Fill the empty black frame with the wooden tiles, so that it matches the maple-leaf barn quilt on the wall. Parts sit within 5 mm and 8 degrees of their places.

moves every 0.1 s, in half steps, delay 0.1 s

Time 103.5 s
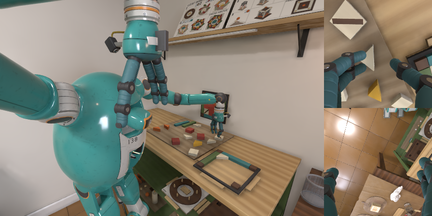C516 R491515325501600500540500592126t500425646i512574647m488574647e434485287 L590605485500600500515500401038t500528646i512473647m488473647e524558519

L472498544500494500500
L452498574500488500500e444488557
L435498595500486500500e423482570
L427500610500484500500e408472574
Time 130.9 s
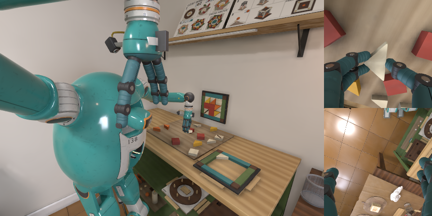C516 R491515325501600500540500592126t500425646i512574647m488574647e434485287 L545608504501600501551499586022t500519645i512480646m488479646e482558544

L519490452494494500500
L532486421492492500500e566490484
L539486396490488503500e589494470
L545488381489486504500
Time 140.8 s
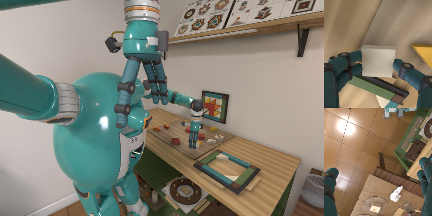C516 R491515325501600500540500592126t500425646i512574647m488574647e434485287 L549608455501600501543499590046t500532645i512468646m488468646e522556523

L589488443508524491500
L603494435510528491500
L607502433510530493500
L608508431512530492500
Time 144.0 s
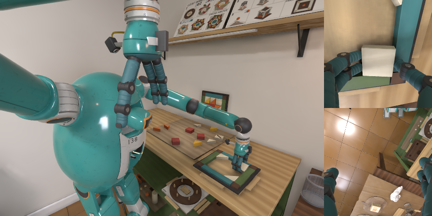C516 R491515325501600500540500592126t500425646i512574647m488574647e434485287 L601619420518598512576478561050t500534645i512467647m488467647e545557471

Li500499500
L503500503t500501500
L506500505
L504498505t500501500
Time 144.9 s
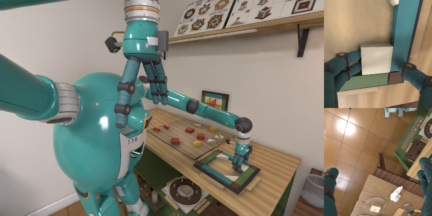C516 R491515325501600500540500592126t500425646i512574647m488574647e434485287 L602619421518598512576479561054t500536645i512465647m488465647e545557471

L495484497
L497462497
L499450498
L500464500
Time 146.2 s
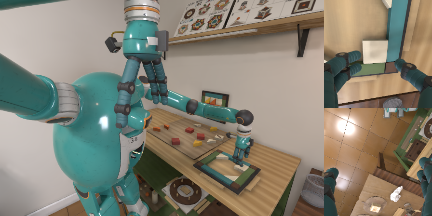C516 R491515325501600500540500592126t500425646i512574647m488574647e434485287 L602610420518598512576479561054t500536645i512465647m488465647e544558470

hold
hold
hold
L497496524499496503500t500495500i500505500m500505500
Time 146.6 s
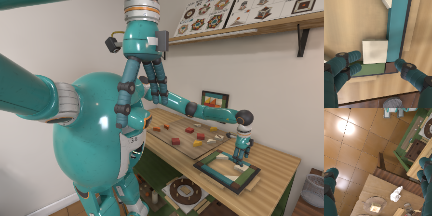C516 R491515325501600500540500592126t500425646i512574647m488574647e434485287 L602610421518598512576479561054t500536645i512465647m488465647e543562469

L491492551495494504500
L486490584492490507500t500495500i500505500m500505500
L482490610490484509500t500495500i500505500m500505500
L478490626491482511500t500498500i500501500m500501500
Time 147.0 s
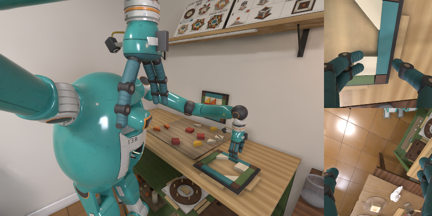C516 R491515325501600500540500592126t500425646i512574647m488574647e434485287 L599608434514599509573484567045t500531646i512469647m488469647e541563479

L478492632490482514500t500496499i500503499m500503499
L478494632490482514500t500498500i500503500m500503500
L477496635491482513500t500497500e457478597
L475500635495480510500t500494498i500505499m500505499e452470594
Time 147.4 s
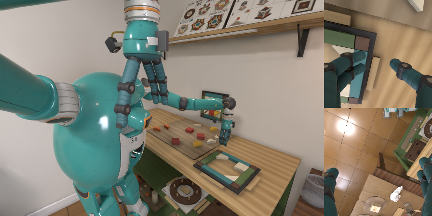C516 R491515325501600500540500592126t500425646i512574647m488574647e434485287 L593606467503600502563497578037t500527645i512473646m488473646e531560508

L475500635495480506500t500498500i500501500m500501500e447472587
L476502633497482503500t500501500e444476578
L475502635501482502500t500503501e444474570
L474502634501480502500e444472561
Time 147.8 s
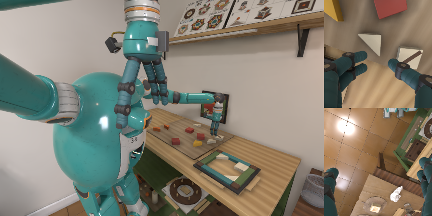C516 R491515325501600500540500592126t500425646i512574647m488574647e434485287 L587606497500600500551500586034t500526645i512475646m488475646e519554526

L474502634500480500500e445472553
L474504634500482500500
L475506635502482499500
L472512634503480501500
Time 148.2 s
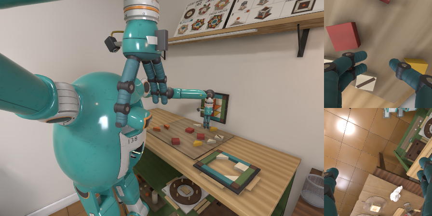C516 R491515325501600500540500592126t500425646i512574647m488574647e434485287 L583606522500600499540501592035t500527645i512475646m488474646e510549534

L475512629500482500500
L478512611500484500500
L482512591503488501500
L488508562502492499500
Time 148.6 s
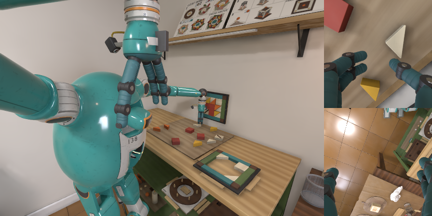C516 R491515325501600500540500592126t500425646i512574647m488574647e434485287 L578608549500600499528501596035t500527645i512475646m488474646e504546539

L491506538502494499500
L495504518
hold
L502500499
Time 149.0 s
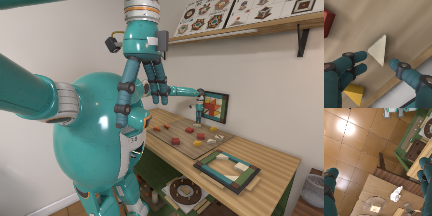C516 R491515325501600500540500592126t500425646i512574647m488574647e434485287 L576610556500600500524500597035t500527645i512475646m488474646e503545540

hold
L500500500
L492502500e493504504
L488504502500502500500e487504506
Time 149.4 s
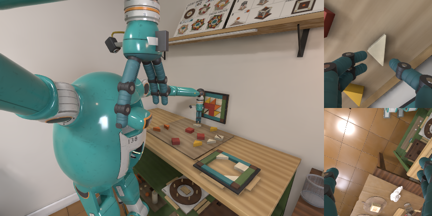C516 R491515325501600500540500592126t500425646i512574647m488574647e434485287 L576609556500600500524500597035t500527645i512475646m488474646e503545539

L492516500e490510501
L497526499e497516497
L499534498
L500534500
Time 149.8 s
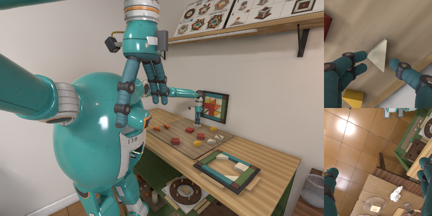C516 R491515325500600500540500592126t500425646i512574647m488574647e434486287 L574615556500600500525500597035t500527645i512475646m488474646e502549540

L500526500t500497500i500502500m500502500
L500518500t500498500
Lt500497500
Lt500501500i500499500m500499500
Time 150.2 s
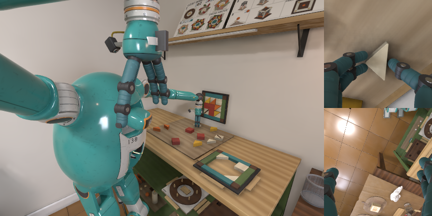C516 R491515325501600500540500592126t500425646i512574647m488574647e434485287 L574619556500600500525500597032t500525645i512476646m488476646e502551539

Lt500497500i500503500m500503500
Lt500496500i500504500m500504500
hold
Lt500496500i500504500m500504500
Lt500501500i500499500m500504500
Lt500497499i500502499m500502499
Lt500493498i500505499m500504499
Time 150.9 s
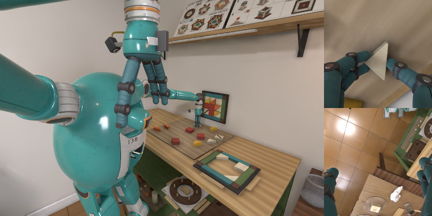C516 R491515325501600500540500592126t500425646i512574647m488574647e434485287 L575619556500600500525500597025t500522646i512479647m488480647e502551539

Lt500491497i500506498m500504498
L500498500t500494498i500504499m500503499
L500488500t500494498i500505499m500505499
L500476500
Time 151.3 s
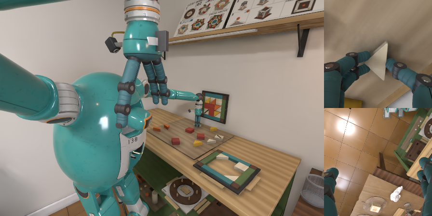C516 R491515325501600500540500592126t500425646i512574647m488574647e434485287 L574619556500600500525500597023t500520645i512480646m488480646e502551539

L500464500
L500458500t500494498
L500462500t500493498i500506498
L500470500m500506498
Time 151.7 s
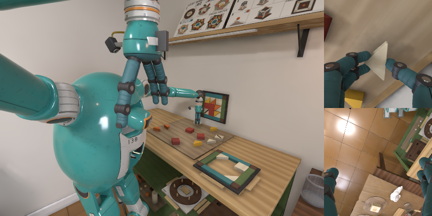C516 R491515325501600500540500592126t500425646i512574647m488574647e434485287 L575610556500600500525500597023t500520645i512480646m488480647e501545541

L501482502t500492498i500507498m500507498
hold
Lt500491497
hold
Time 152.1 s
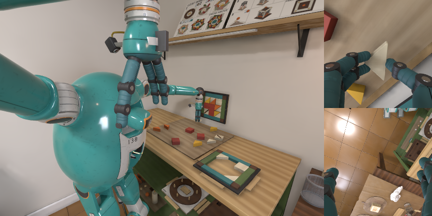C516 R491515325501600500540500592126t500425646i512574647m488574647e434485287 L575607556500600500525500597022t500520645i512480646m488481646e501544541

L499500496
L501498477
L505494455498498501500
L510490424494496500500e501510497
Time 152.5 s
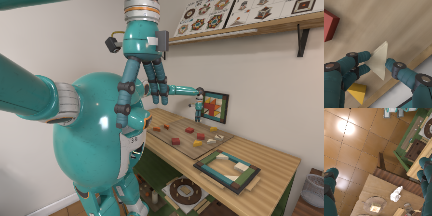C516 R491515325501600500540500592126t500425646i512574647m488574647e434485287 L575607553500600500525500597022t500520645i512480646m488480646e501544541

L514490395492496500500e508516493
L517490380490498501500e517516488
L516492374490498503500e524520482
L516494369490496503500
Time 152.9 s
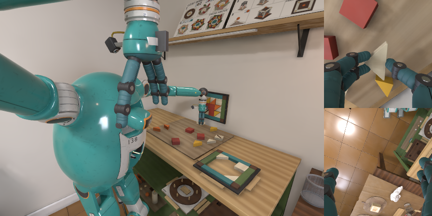C516 R491515325500600500540500592126t500425646i512574647m488574647e434485287 L577605533500600495523505597022t500520645i512480646m488480646e503546540

L516496369490496501500
L515500372490496501500
L517500371490496503500
L517502371490498503500
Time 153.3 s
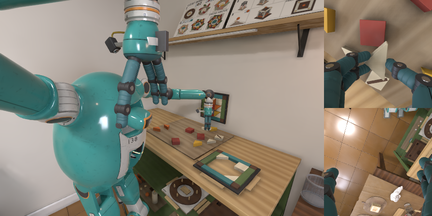C516 R491515325500600500540500592126t500425646i512574647m488574647e434485287 L581605501499599487519513597022t500520645i512480646m488480646e513554531

L515502372490498501500e544540447
L515502372490496501500
L515502372490496503500
L516502374490498503500
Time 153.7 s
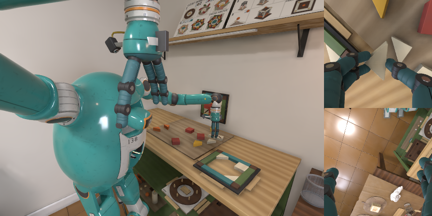C516 R491515325501600500540500592126t500425646i512574647m488574647e434485287 L584605472498598480516520597022t500520645i512480646m488480646e523561518

L515504372490496501500
L515508372492496500500
L513508373490496501500
L514510374490496501500
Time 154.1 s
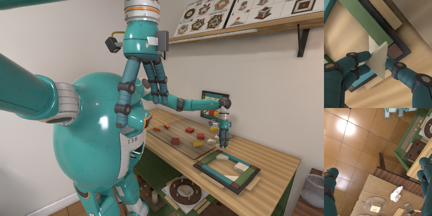C516 R491515325501600500540500592126t500425646i512574647m488574647e434485287 L587607447497597475513526596022t500520645i512480646m488480646e530565505

L514514376492498502500e528518408
L511514392492498502500
L509512414494498500500
L508508443496498499500
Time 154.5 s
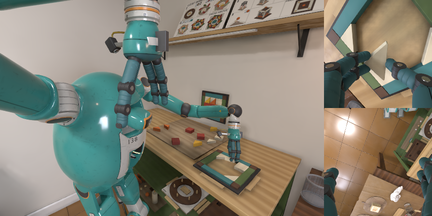C516 R492515325500600500540500592126t500425646i512574647m488574647e434485287 L590610421495595468511532594022t500520645i512480646m488480646e537569486

L503506463
L503504482
hold
L500500500
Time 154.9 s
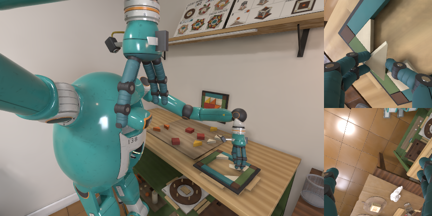C516 R491515325501600500540500592126t500425646i512574647m488574647e434485287 L591611411495594466510534594022t500520645i512480646m488481646e538569478

hold
hold
hold
L501512502
L499522503503502497500
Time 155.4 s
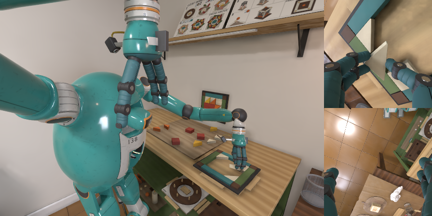C516 R491515325501600500540500592126t500425646i512574647m488574647e434485287 L591612411496594466510534593022t500520645i512480646m488481646e538569479

L498526501
L499522498
L500518500
L500512500
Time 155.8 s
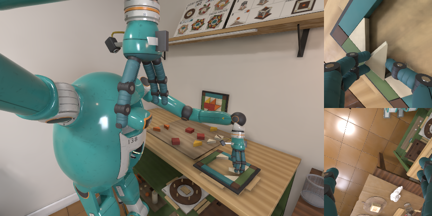C516 R491515325501600500540500592126t500425646i512574647m488574647e434485287 L591617411496595468511533594022t500520645i512480646m488481646e537570478

L502508499
L504506499
L504504499
L502504499t500494498i500505499m500505498
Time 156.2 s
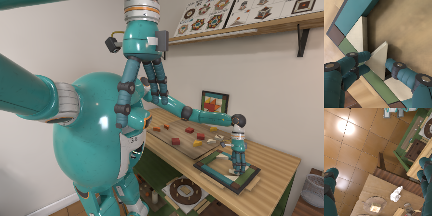C516 R491515325501600500540500592126t500425646i512574647m488574647e434485287 L592619411496595468511533594022t500520645i512480646m488481646e537571478

Lt500498499i500502499m500502499
Lt500501500i500499500m500499500
L500500500t500502500i500498500m500498500
Lt500503500i500497500m500496500
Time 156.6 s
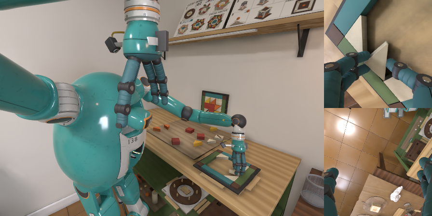C516 R491515325501600500540500592126t500425646i512574647m488574647e434485287 L592619411497595468511533594025t500521645i512479646m488480646e537571477

Li500497500
Lt500502500
Lt500502500
hold
L500500494
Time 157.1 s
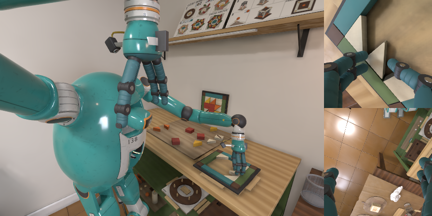C516 R491515325501600500540500592126t500425646i512574647m488574647e434485287 L592619411497595468511533594031t500525645i512476646m488476646e537571477

L498500486
hold
hold
hold
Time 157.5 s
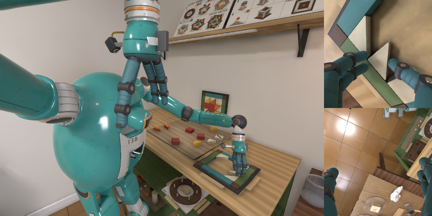C516 R491515325501600500540500592126t500425646i512574647m488574647e434485287 L591619409496595468511533594032t500525645i512476646m488476646e537571476

L501492502
L501482504
L501464504
L502450506t500505500i500495500m500495500
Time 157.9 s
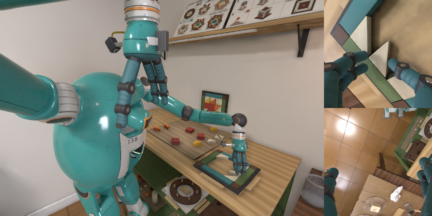C516 R491515325501600500540500592126t500425646i512574647m488574647e434485287 L592615410497594467511533594032t500525645i512476646m488476646e538569477

L503458524506502498500t500513500i500487500m500487500
L504476547514506498500t500513500i500487500m500487500
L508482579522512495500m500490500
L512480605527518494500
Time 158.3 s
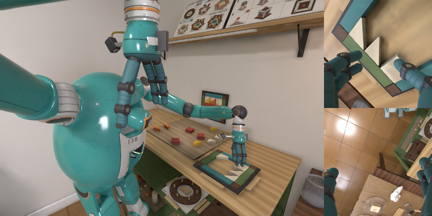C516 R491515325501600500540500592126t500425646i512574647m488574647e434485287 L593608421498597477516523596056t500537645i512464647m488464646e540564483

L512484622532520494500e499472552
L514490627532520494500e496474554
L515494631522520495500e487474567
L514496634512520498500e479476574
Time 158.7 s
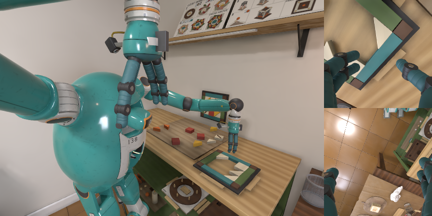C516 R491515325501600500540500592126t500425646i512574647m488574647e434485287 L595605445500600497530503595059t500539645i512463646m488462646e539560492

L514498634504520501500
L513502632500520500500
L514506634500520500500
L513510632500520500500
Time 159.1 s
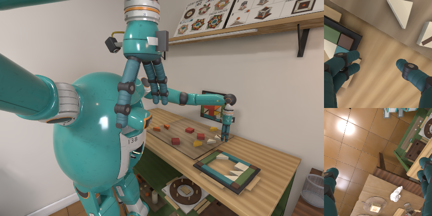C516 R491515325501600500540500592126t500425646i512574647m488574647e434485287 L598604475500600500544500590059t500539645i512463646m488462646e534554508

L511514612500516500500
L509516589500514500500
L507514563502510499500
L505508538501506497500
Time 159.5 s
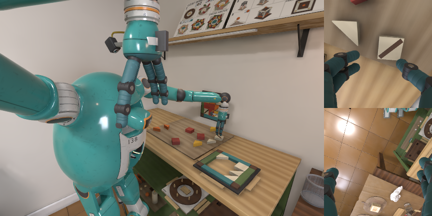C516 R491515325501600500540500592126t500425646i512574647m488574647e434485287 L600607498499600500555501584059t500539645i512463646m488462646e529550517

L501506518
hold
L500500500500500500500
hold
L500504500
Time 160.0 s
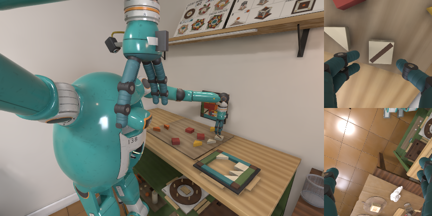C516 R491515325501600500540500592126t500425646i512574647m488574647e434485287 L601608502500600500557500582059t500539645i512463646m488462646e528550518

L503522503
L504540507502500499500
L504544505
L501538502t500499500i500501500
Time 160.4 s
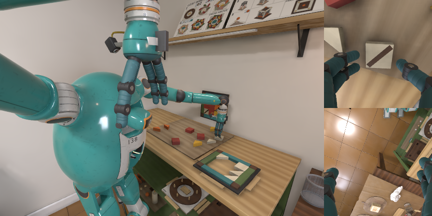C516 R491515325501600500540500592126t500425646i512574647m488574647e434485287 L602615503500600501557499583059t500539645i512463646m488462646e528553517

L500526500t500496500i500503500m500503500
L500516500t500499500i500501500m500500501
L500508500t500496500i500503500m500503500
Lt500501500i500499500m500501500
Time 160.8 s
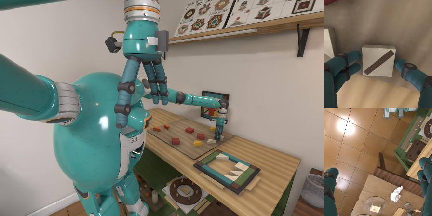C516 R491515325501600500540500592126t500425646i512574647m488574647e434485287 L602619503500600501556499583056t500537645i512464647m488463647e528554516

Li500499500
Lt500496500i500504500m500504500
Li500505500m500505500
Lm500505500
Lt500499500i500505500m500505500
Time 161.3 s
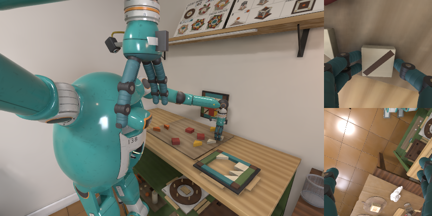C516 R491515325501600500540500592126t500425646i512574647m488574647e434485287 L602619503500600501556499583049t500534645i512468647m488468647e528554516

Lt500497500i500502500m500502500
Lt500493499i500504499m500504499
Lt500489498i500506499m500506499
hold
L500498500t500489497i500508498m500508498
L500488500
L500476500
